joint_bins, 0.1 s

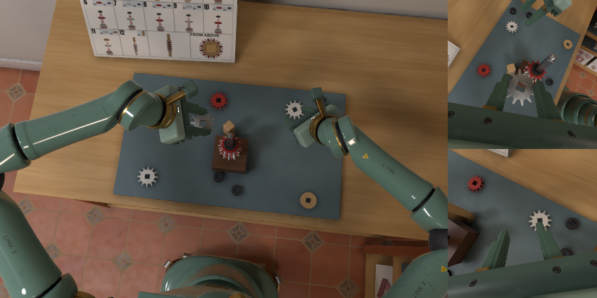R joints 94 45 -93 99 -121 58 -1, 602 -146 123, 43 38 -82, 68 -73 2, 43. L joints 123 41 -108 105 -80 58 -32, 520 77 254, 17 -55 -82, -96 -30 0, 39. Torso joints 278. Base. Camera 274 -21 1125, 21 5 -98, 13 -99 -2

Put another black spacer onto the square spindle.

124 125 130 110 139 124 111 100 132 122 131 127 129 131 133 67 128 128 128 128
